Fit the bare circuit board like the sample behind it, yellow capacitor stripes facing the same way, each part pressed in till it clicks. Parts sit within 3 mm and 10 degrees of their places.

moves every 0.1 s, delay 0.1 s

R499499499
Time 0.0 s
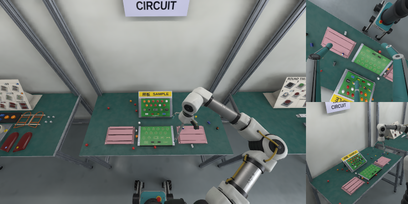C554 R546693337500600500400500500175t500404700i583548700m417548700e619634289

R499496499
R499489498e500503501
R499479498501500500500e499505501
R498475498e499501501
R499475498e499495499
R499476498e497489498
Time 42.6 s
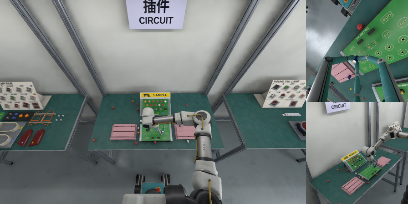C554 R518761359543590491476521595012t500485699i507504698m487508699e569661334

R490508500499501483500
R495506500500501489500
hold
hold
hold
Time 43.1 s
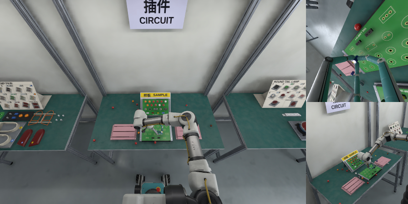C554 R517763359559580489482527595012t500485699i507504698m487508699e551665335

R499499499
hold
Rt500509497i497499499
hold
hold
R499503499500498504500
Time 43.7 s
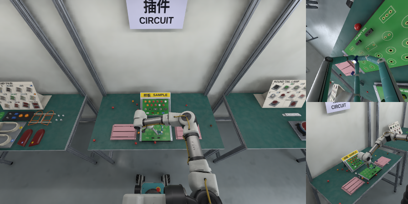C554 R517763359559580489482526595012t500485699i507504698m487508699e551665335

R499507499501497507500e513498500
R499509499501497508500
R499508499501498506500
R499505499500499504500
R499502499
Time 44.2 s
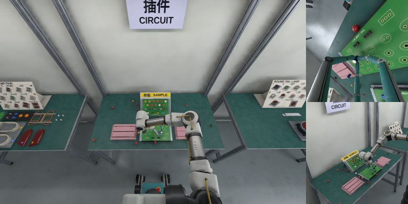C554 R516766359552585492477524594012t500485699i507504698m487508699e555665335

hold
hold
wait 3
R499500499501499500500
R500501499
R500502498
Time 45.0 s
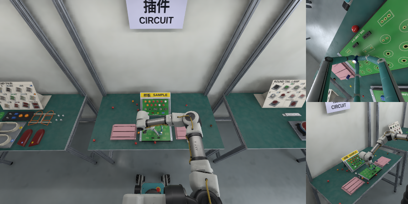C554 R516767359551585492476523594012t500485699i507504698m487508699e556665335

R500502498500499500500
R499502499
R499501499
R499502499t500510497i498498499m510489495
Rt499511496i497497499m511489494
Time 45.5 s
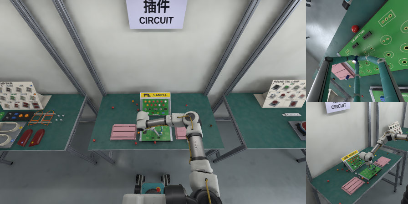C554 R516768359551585493475523594012t500485699i507504698m487508699e556666335

Rt499512496i495496499m513488494
Ri494496498
Rm512488494
R500501499i495497498
Rt499512496
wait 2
R500502499
R500503499
